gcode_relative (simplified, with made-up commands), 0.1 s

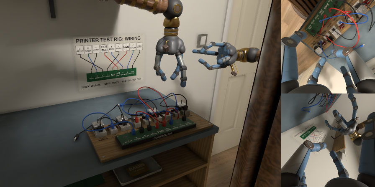R 582 -377 252, 33 94 0, 0 0 100, 24, tips 0 -22 179, 144 0 159, 0 22 179, -146 0 157. L 528 -132 189, 0 -1 -100, 0 100 -1, 25, tips 0 22 178, 102 0 179, 0 -23 179, -85 0 179. Base. Camera -176 386 451, 82 -44 -37, -47 -88 1

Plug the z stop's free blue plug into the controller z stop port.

T1 G91 G1 X0.1 Y0.4 Z0.1 A0.0 B0.0 C0.0 S24.2
T2 G91 G1 X14.4 Y19.2 Z9.1 A0.0 B0.0 C0.0 S25.1
